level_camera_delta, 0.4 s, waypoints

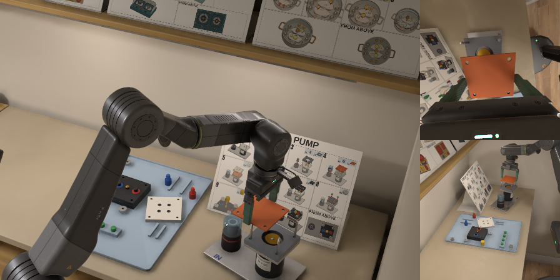R 169 999 1172, -4 100 4, -62 1 -78, 109. Base. Camera 1219, 2 56 83, 100 -4 0

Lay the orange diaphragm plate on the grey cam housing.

R540514489499501500491 B500500500
